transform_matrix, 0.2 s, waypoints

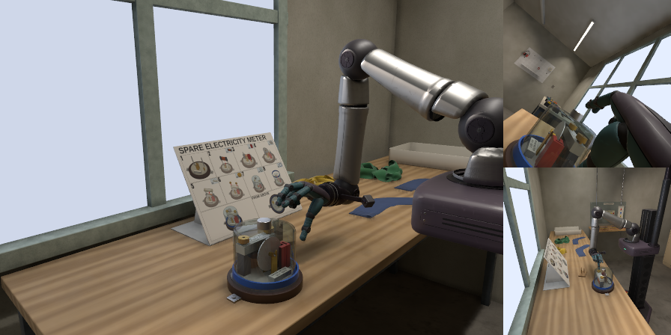R 407 184 130, 4 84 -54, 3 54 84, 96, tips 18 -23 119, 24 102 125, 7 102 126, -10 40 66, -22 39 59. Base. Camera -126 844 439, 69 -69 -21, -71 -71 -2
matrix: -0.999 0.025 0.043 0.407 0.050 0.538 0.841 0.184 -0.002 0.843 -0.539 0.130; gripper: 0.096; thumb: 0.018 -0.023 0.119; index: 0.024 0.102 0.125; middle: 0.007 0.102 0.126; ring: -0.010 0.040 0.066; little: -0.022 0.039 0.059
base: 0.000 0.000 0.000

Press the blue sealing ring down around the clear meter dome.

matrix: -0.999 0.032 0.037 0.403 0.049 0.738 0.673 0.153 -0.006 0.674 -0.739 0.189; thumb: 0.016 -0.010 0.124; index: 0.024 0.102 0.126; ring: -0.010 0.040 0.065; little: -0.021 0.039 0.059
